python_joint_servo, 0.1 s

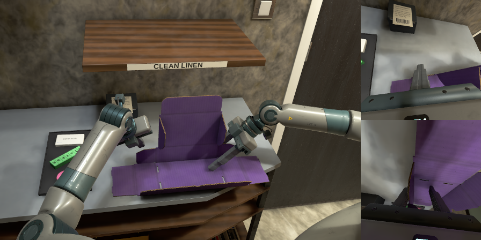R joints 70 44 -79 97 -86 49 -30, 666 -101 20, 19 65 -74, -96 27 -2, 57. L joints 62 31 -54 91 62 -72 39, 771 113 77, 45 -42 -79, -23 -91 35, 0. Torso joints 666. Base. Camera -70 409 827, 72 -37 -59, -42 -90 6
right.servo_j([1.218, 0.764, -1.387, 1.697, -1.505, 0.862, -0.521])
right.gripper.move(0.057)
left.servo_j([1.090, 0.548, -0.940, 1.590, 1.088, -1.256, 0.688])
left.gripper.move(0.000)
torso.move(0.666)
base.move(0.000, 0.000, 0.000)

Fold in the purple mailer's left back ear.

right.servo_j([1.207, 0.757, -1.406, 1.696, -1.545, 0.850, -0.511])
right.gripper.move(0.056)
left.servo_j([1.021, 0.611, -0.935, 1.709, 1.054, -1.242, 0.739])
torso.move(0.665)
